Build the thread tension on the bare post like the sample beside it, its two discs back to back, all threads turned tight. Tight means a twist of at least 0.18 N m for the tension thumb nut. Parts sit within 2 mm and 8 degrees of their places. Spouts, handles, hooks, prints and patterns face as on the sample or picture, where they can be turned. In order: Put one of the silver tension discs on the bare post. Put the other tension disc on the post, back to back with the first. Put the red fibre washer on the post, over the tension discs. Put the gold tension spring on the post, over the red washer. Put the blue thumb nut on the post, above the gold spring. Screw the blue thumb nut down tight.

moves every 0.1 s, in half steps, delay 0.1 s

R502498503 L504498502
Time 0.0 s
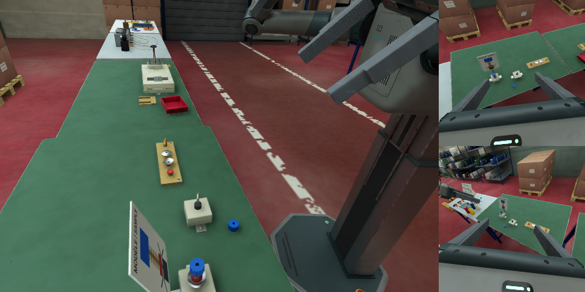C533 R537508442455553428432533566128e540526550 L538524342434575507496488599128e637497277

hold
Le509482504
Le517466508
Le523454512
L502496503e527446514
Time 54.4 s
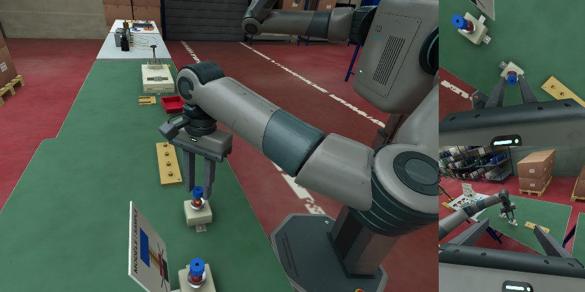C533 R537508443455553428432533566128e540526550 L495604358500600500408500539036e565551312

L503498501500364500500
L503498501500364500500
L503498501498374501500
L503498501498408501500
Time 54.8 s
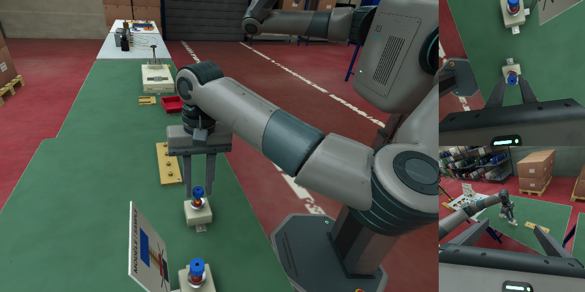C533 R537508443455553428432533566128e540526550 L495604358500600500405500468036e565551312

hold
L503498501
hold
hold
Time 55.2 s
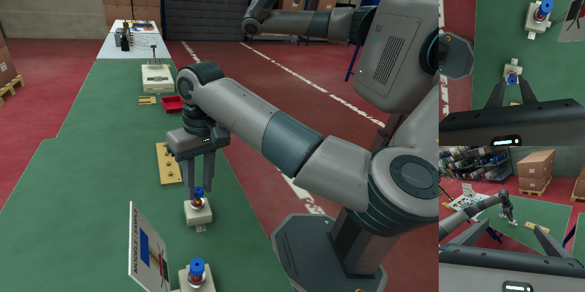C533 R537508443455553428432533566128e540526550 L495604358500600500420500440036e565553313

hold
L501498502500508500486
L501498502500524500500
L504498502500562500500
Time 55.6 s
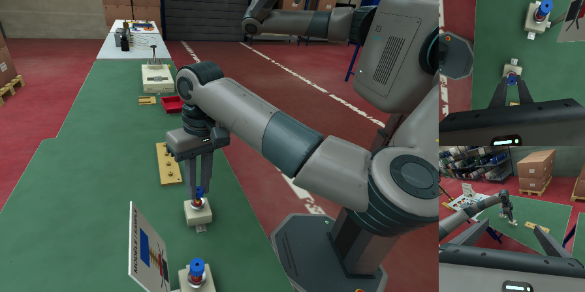C533 R536508443455553428432533566128e540526550 L495604358500600500419500441025e565553313

L504498502500600500500
L504498502502630499495
L504498502502644499500
L504498502502650499500
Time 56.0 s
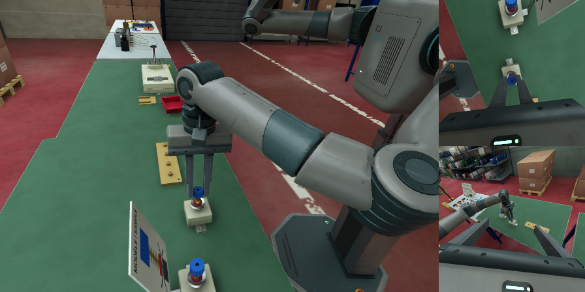C533 R536508443455553428432533566128e540526550 L495604358500600500401500488025e565551312

L504498502500652500500
L504498502499652498500
L504498502499652498500
L504498502499652498500
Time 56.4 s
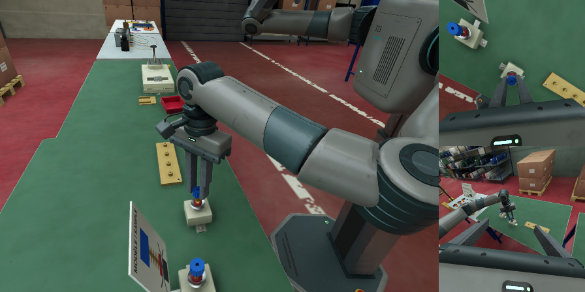C533 R536508442455553428432533566128e540526550 L495604358499600500423500564025e565548310

L504498502499652498500
L504498502499652498500
L504498502499652498500
L504498502499652498500
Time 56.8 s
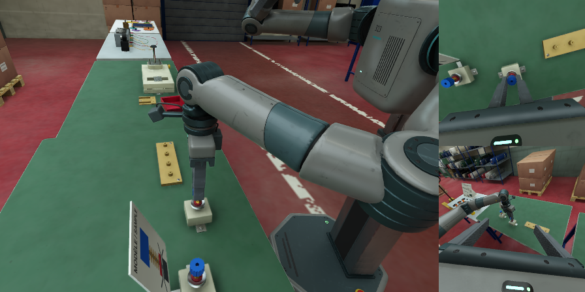C533 R536508442455553428432533566128e540526550 L495604358499600500493500600025e564545309

L504498502499652498500
L504498502499652498500
L504498502499652498500
L504498502499652498500
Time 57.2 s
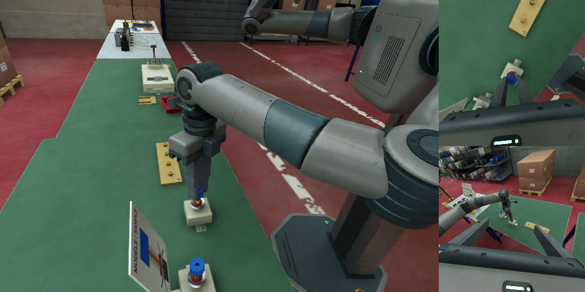C533 R536508442455553428432533566128e540526550 L495604358500600500567500574025e564543309

L504498502499652498500
L504498502499652498500
L504498502499652498500
L504498502499652498500
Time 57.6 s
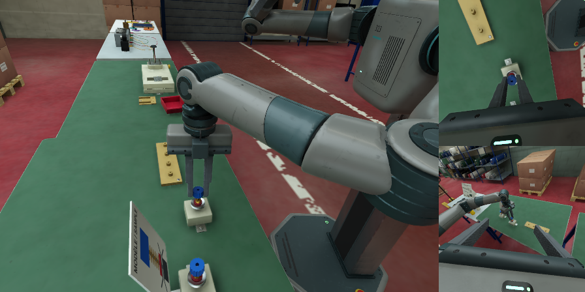C533 R537508442455553428432533566128e540526550 L495604358500600500600500492025e564540308

L504498502499652498500
L504498502501654497500
L504498502499654498500
L504498502499652498500
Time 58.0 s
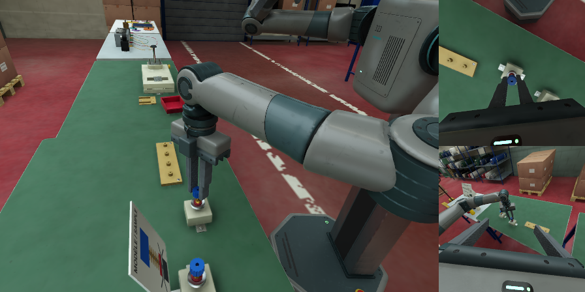C533 R537508442455553428432533566128e540526550 L495604358499600500570500429025e564538308

L504498502499652498500
L504498502499652498500
L504498502499646498500
L504498502499608498500
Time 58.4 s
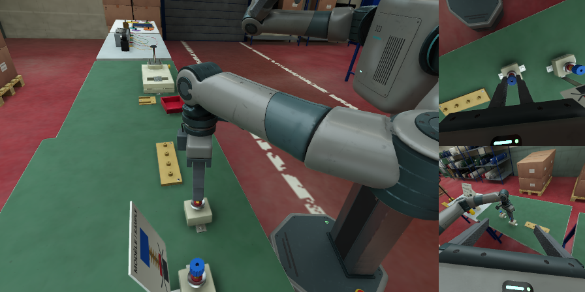C533 R537508442455553428432533566128e540526550 L495604358500600500497500400025e564537307

hold
hold
hold
hold
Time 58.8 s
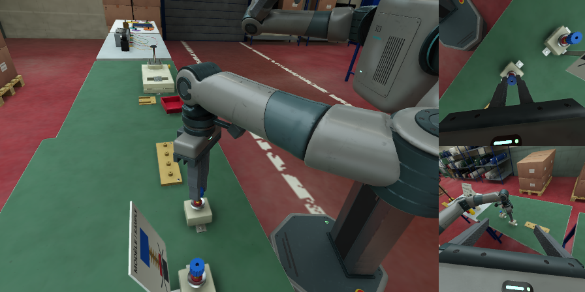C533 R536508442455553428432533566128e540526550 L495604358500600500461500408025e564536307

hold
L504498502500492500510
L504498502500476500509
L503496501500438500500
